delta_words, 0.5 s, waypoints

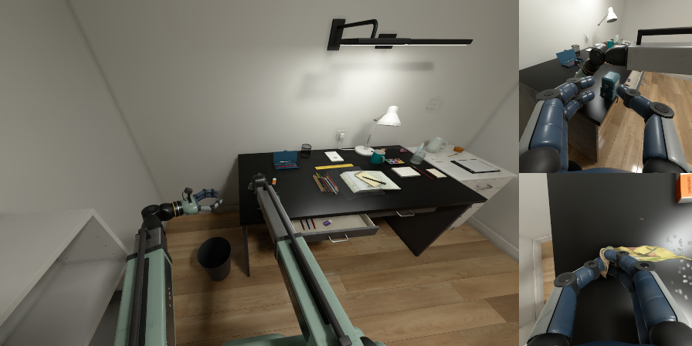R -29 757 832, -11 80 59, 99 16 -3, 0, tips 0 -7 146, 12 6 148, -12 5 147. L -183 538 544, 82 17 54, 55 0 -84, 30, tips 0 24 146, 12 -23 146, -12 -23 146. Camera 1535, 0 60 80, 100 0 0

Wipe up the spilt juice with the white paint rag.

R left 29 up 1 near 2 tipaway 2 ccw 1t500512494i500490495m500491496 L right 0 open 1t500501500i500500500m500500500
